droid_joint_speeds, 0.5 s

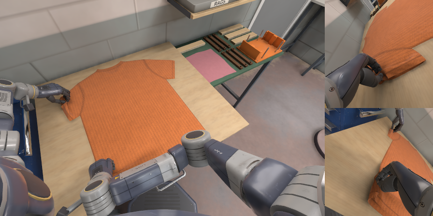R joints -36 41 -78 86 7 -89 80, 186 224 144, -5 -3 -100, 83 56 -6, 0, tips 15 52 119, 18 58 125, 3 56 125, -12 53 121, -28 54 109. L joints 54 63 -52 20 90 -72 -99, 552 511 142, 12 0 -99, -68 72 -8, 3, tips 16 -42 121, 21 -58 124, 4 -62 124, -13 -60 122, -27 -61 110. Torso joints 659. Base. Head 0 57. Camera 101 2 775, 54 0 -84, 0 -100 0

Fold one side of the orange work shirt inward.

[0.00, 0.00, 0.00, 0.00, 0.00, 0.00, 0.00, 1.00, 0.000, 0.000, 0.000, 0.000, 0.000, 0.000, 0.000, 0.000, 0.000, 0.000, 0.000, 0.000, 0.000, 0.000, 0.000, -0.04, 0.01, 0.04, -0.08, 0.04, -0.01, -0.07, 1.00, 0.004, -0.036, -0.019, -0.001, 0.023, -0.009, 0.000, 0.014, -0.004, 0.000, 0.007, 0.000, 0.000, 0.007, 0.000, 0.000, 0.000, 0.000, 0.000, 0.00, 0.00]
